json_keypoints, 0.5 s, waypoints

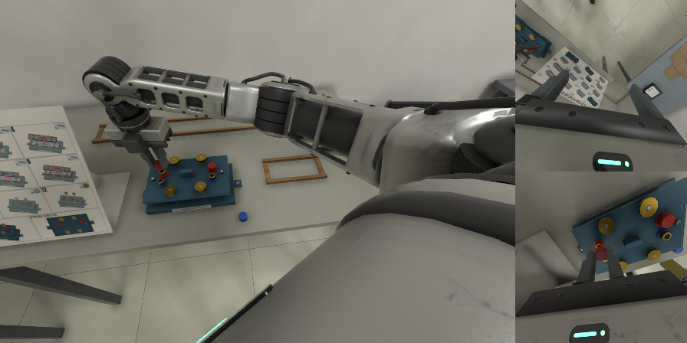R 518 -46 932, -1 0 -100, -62 -79 1, 21. L 411 368 1353, 0 0 -100, 0 100 0, 110. Base. Head -36 52. Camera 101 -44 1329, 50 -36 -79, -59 -81 0
{"right": {"points": [519.3, -45.7, 1052.2, 530.9, -30.0, 932.0, 505.6, -62.2, 932.3]}, "left": {"points": [410.8, 368.1, 1472.6, 410.9, 433.2, 1352.7, 411.0, 303.2, 1352.6]}, "base": [0.0, 0.0, 0.000], "head": [-0.630, 0.909]}

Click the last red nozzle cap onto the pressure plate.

{"right": {"points": [521.9, -43.5, 1046.2, 527.6, -35.4, 926.2, 515.2, -51.2, 926.2]}, "left": {"points": [410.8, 367.9, 1472.7, 410.9, 432.9, 1352.7, 410.9, 302.9, 1352.7]}, "base": [-0.2, -0.1, 0.000]}
